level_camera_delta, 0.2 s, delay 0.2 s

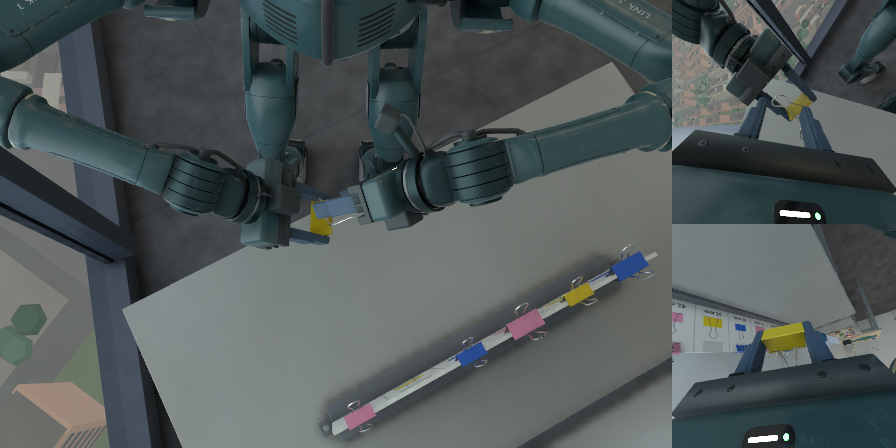R -18 818 211, 71 71 -2, 4 -1 100, 50. L 7 737 211, -71 71 3, 63 61 48, 46. Base. Camera 1003, 1 97 24, 100 -1 0

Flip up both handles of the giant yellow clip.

R500500500500500500490 L516526499458542501500 B500500500
